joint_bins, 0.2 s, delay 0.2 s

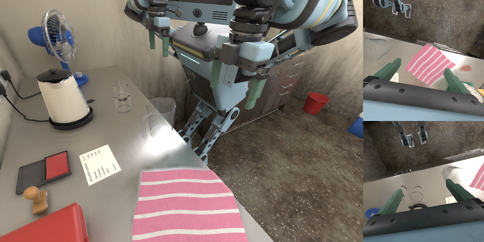R joints 150 4 -79 87 -56 104 -90, 362 48 1214, 0 0 -100, 0 100 0, 110. L joints 30 132 8 93 133 -98 8, 378 478 1224, 0 0 -100, 0 100 0, 110. Torso joints 412. Camera 685 717 1413, -45 -65 -61, -84 54 5

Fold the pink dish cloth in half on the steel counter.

125 124 125 124 124 126 126 213 127 126 129 129 126 129 122 255 128
